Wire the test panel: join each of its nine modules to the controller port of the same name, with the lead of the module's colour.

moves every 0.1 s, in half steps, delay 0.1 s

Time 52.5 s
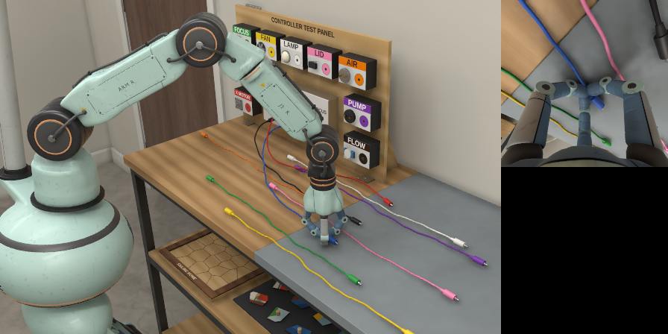C527 R529708552500600500583500444000t500499630i509507630m492505629e468583559

Rm513492489
Rm514492489
hold
R500490500
R500474500i485489488
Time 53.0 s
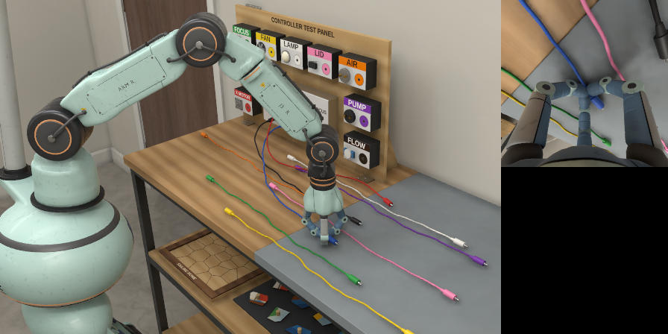C527 R529708552500600500583500444000t500499630i509507630m492505630e468583559

R494458513500496500500t500512491m514492488
R485446535498488499500
R477446562497480497500
R466454588497472497500
R457464604497468497500
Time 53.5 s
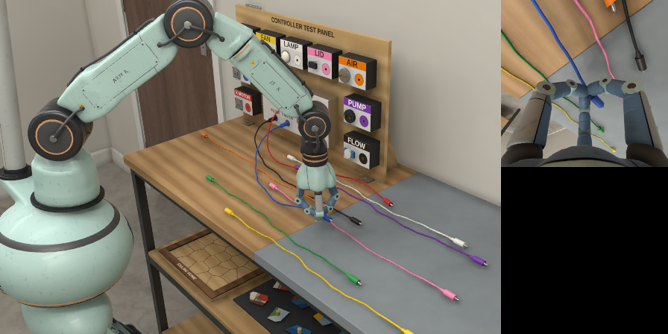C527 R526697559501600499587498451000t500499631i509507631m492505630e462574564

R455472610495466496500
R454474613495464496500
R454476613497464497500
R454476613499464496500
R455476612499464496500t500513490i484489486m515491487
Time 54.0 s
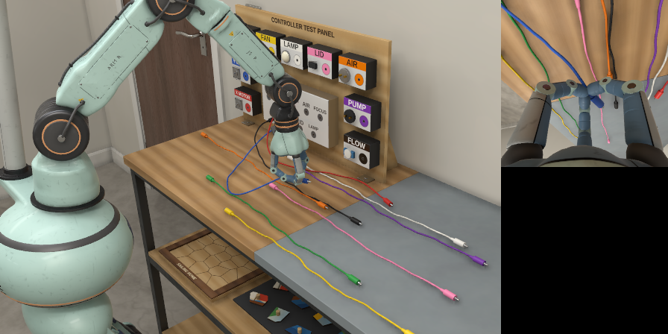C527 R513688592507600495599492485000t500499631i509507631m492505630e451564580

R455474612497464495500t500512491i484489487
R454474613497464495500i485489487m514491488
R453476615499464496500
R454476613499464496500t500513490i484488486m516491486
R455474612500462494500t500512490m515491487
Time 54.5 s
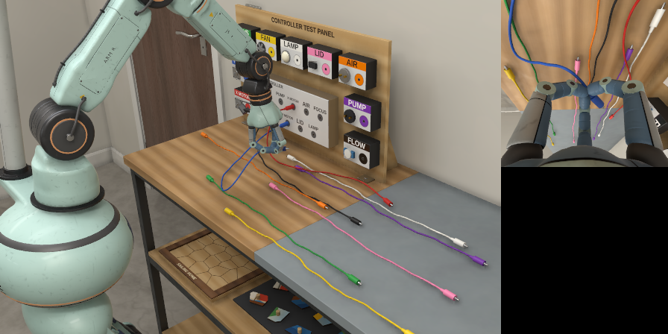C527 R502681620513599496598488516000t500499631i509508631m492505630e440559592

R453474611500464494500t500512491i485489487
R452476613502464494500
R454476613502464494500
R455476612502464494500t500513490i483488486m516490486
R454476613502462494500t500512491i485489487m515491488
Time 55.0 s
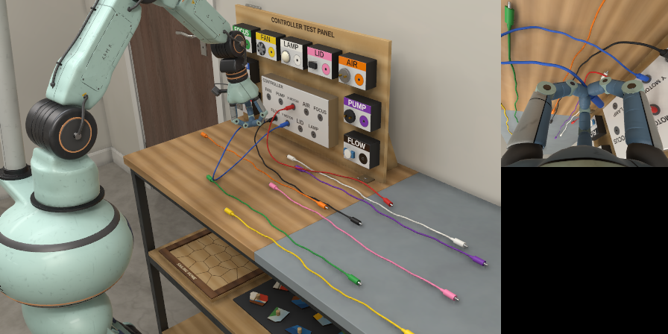C527 R489674655520598502584482552000t500499631i509508631m492505631e430558603

R454478613502462494500
R455480612502464494500t500513489i483488485m516490485
R455480612502464494500t500512490i484488487m515491487
R456480614504464495500
R462484608504466495500t500513489i483488485m516490485
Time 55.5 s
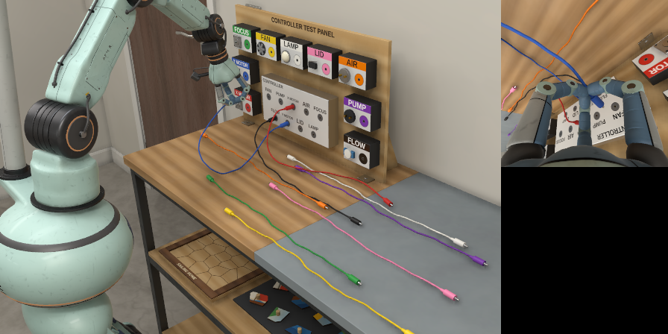C527 R476668686523597510559477577000t500499631i509508631m492505631e424562614

R475488599504470495500
R493494582503478497500t500515487i481487482m518489483
R514504550t500513489i483488485m516490486
R519506525502496501500t500513490i484488486
R512502508m515491487
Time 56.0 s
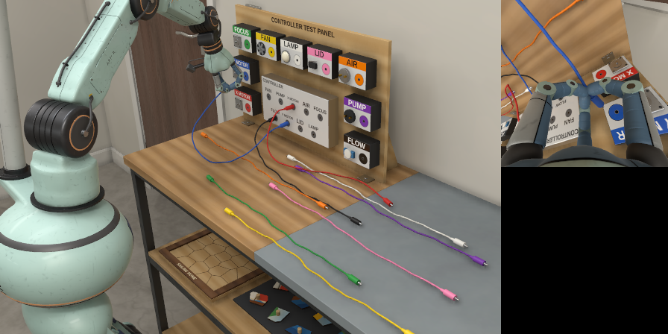C527 R474666707523596516543475587000t500499631i509508631m492505631e423572625

R504500501
hold
hold
R500500500
hold
R498492512499504504500
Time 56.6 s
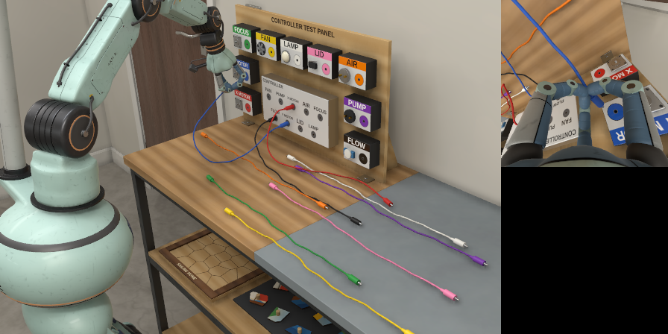C527 R475667708523596517542474587000t500499631i509508631m492505631e423574626

R497482529497512510500
R498480533496514511500
R499486525495508509500
R502494513498504506500
R508502507
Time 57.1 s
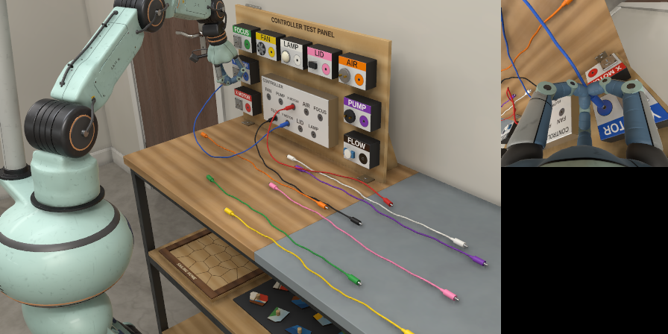C527 R474663714517598512551481584000t500499631i509508631m492505631e425581630

R511506504
R511508504
R511504505
R509502505
R507502504
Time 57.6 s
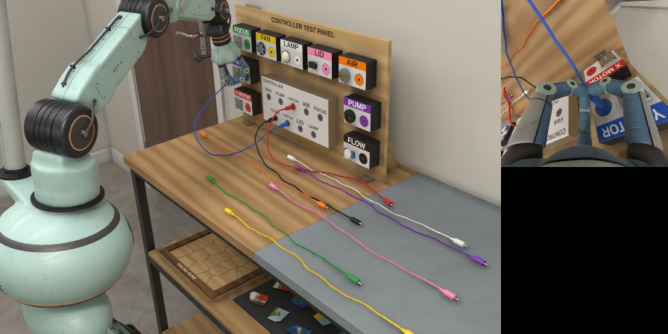C527 R477664715517598513551481584000t500499631i509508631m492505631e426586632

R505500504
R508498502504502495500
R508494502507504490500t500514489i483488485m516490486
R510490503510504487500t500515487i481487482m519489483
R511492504514506483500t500517485i479486479m520488480
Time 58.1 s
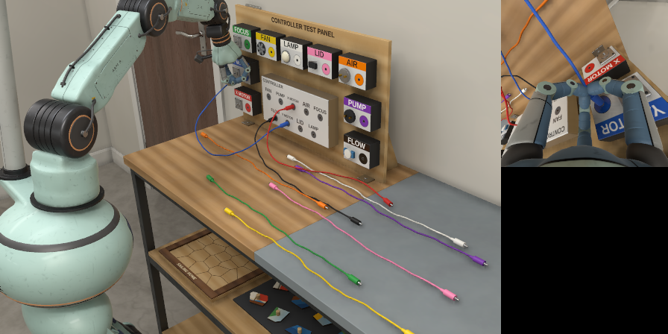C527 R478664716521596515552475582000t500499632i509507632m492505631e426585632

R511494505516506484500t500518484i478485478m521487478
R512494510512502489500
R512496510506502494500
Rm521488478
hold
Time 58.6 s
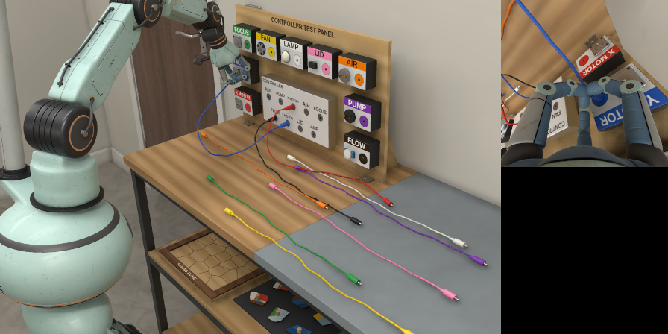C527 R480662717531592523551463578000t500499631i509506631m493504631e423578629

hold
R508500502m520489478
R506500500t500509491i485490486m513493486
R504498499t500493498i498498496m500500496
Rt500483502i507503501m491506501
R501496498t500482503i508505502m491507502
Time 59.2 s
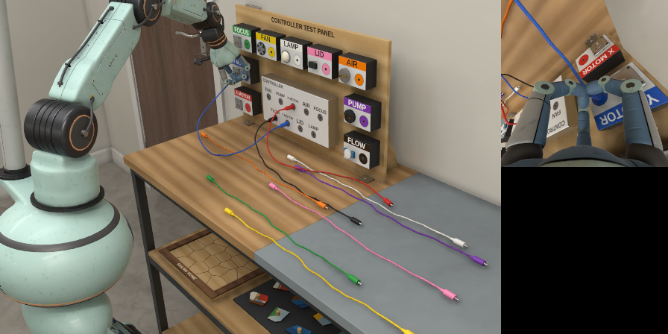C527 R480662717532592523551463577000t500495630i511504631m492502630e423577628

R493494496t500484502i506506502m492506503
R486486491t500494500i503503501
R478478483t500500499
R458468468t500503500i499500500
R435464453t500502500
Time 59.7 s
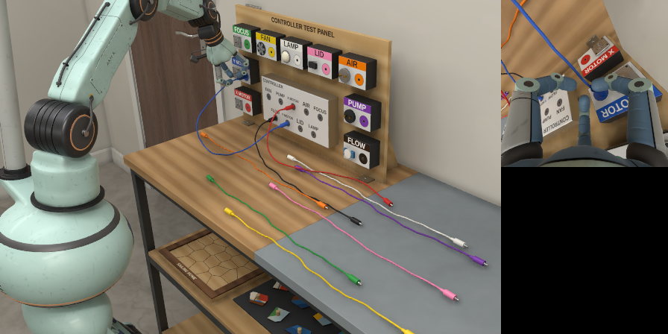C527 R477659715532592523551462577024t500479633i517510633m484509633e422573626

R417472438
R408484432
R420492441
R442498457
R469500478
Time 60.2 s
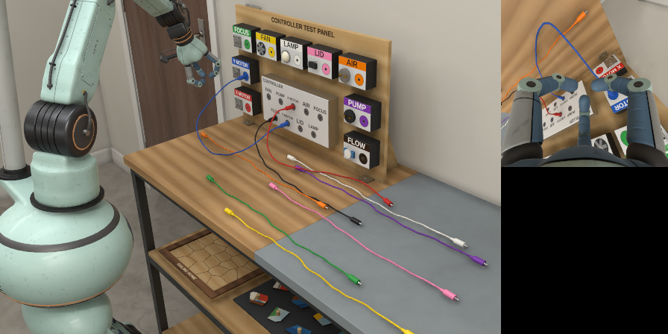C527 R457653700532592524551462577022t500481633i517510633m484509633e411555612

hold
R500500500
hold
hold
B500497500
B500492500
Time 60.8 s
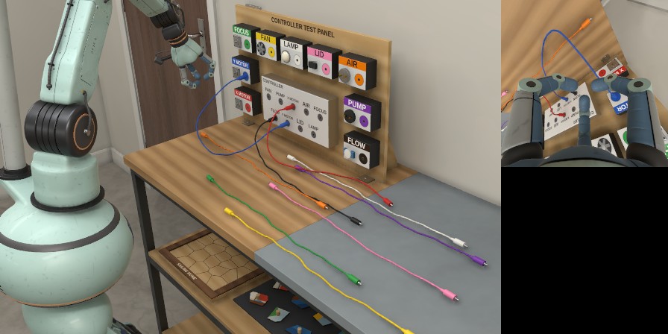C527 R453653697532592523551463577022t500481633i517510633m484509633e409553610

B500486500
B500481500
B499477500
B499473500
B499469500
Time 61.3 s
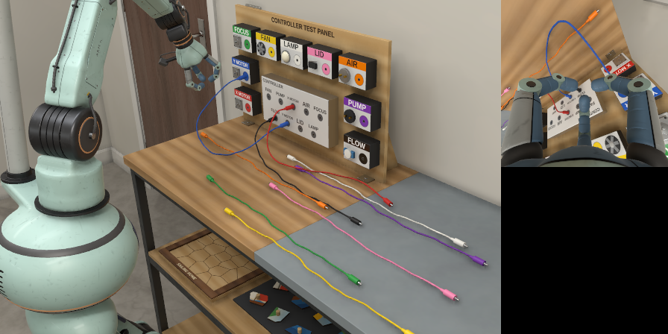C527 R457653690532592523551463577022t500481633i517510633m484509633e414553604

B500466500
B500465500
B500465500
B499465500
B499465500
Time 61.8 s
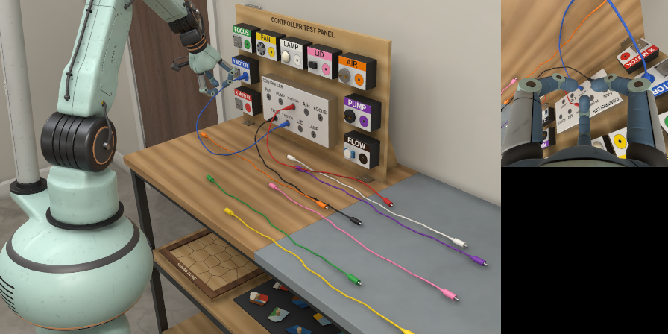C527 R469653676532592523551463577022t500481633i517510633m484509633e425553589

B499467500
B500471501
B500474501
B500478500
B500483499
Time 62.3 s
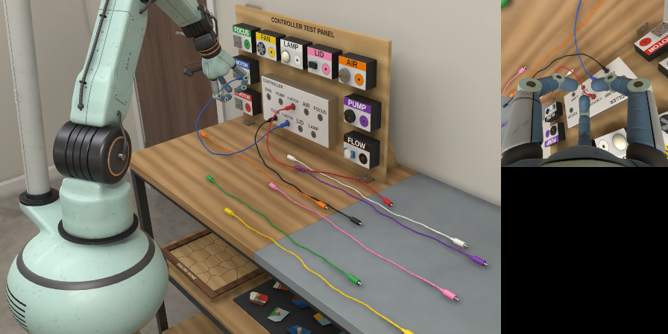C527 R478653662532592524551463577022t500481633i517510633m484509633e435553575

B500488500
B500494500
hold
hold
R519506481499504502500
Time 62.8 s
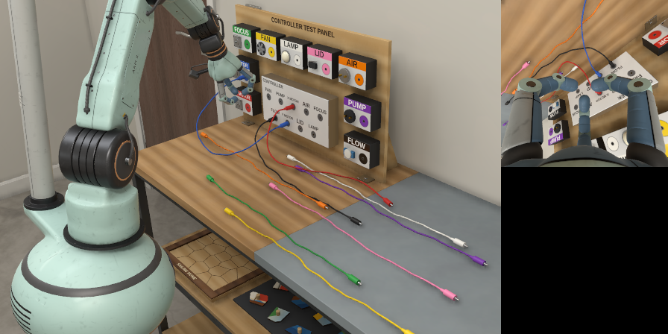C527 R482653657532592524551463577022t500481633i517510633m484509633e438553571

R545512457498508506500
R568520435495512509500
R580526424495514511500
R590526421495516511500
R593526422495516511500
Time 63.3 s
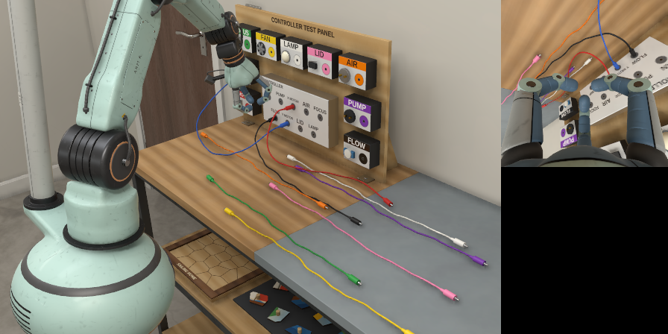C527 R495657645528594519560468574022t500481633i517510633m484510633e444552567

R599528426495516511500
R600526429495516511500
R600526429495516511500
R600526429495516509500
R600528429495516509500
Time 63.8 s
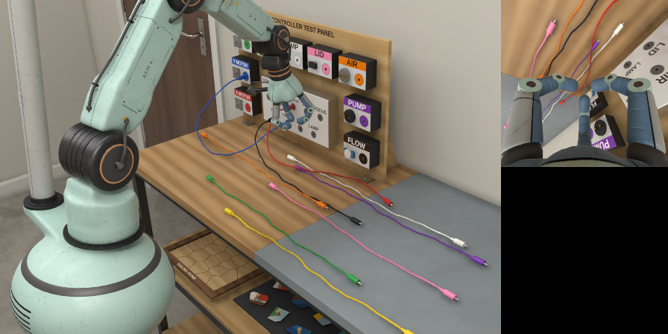C527 R521664624519598511573479565022t500481633i517510633m484510633e458557564

R597528430495516511500
R599526430495516511500
R601526431495516511500
R601526433497516510500
R602528435497516510500
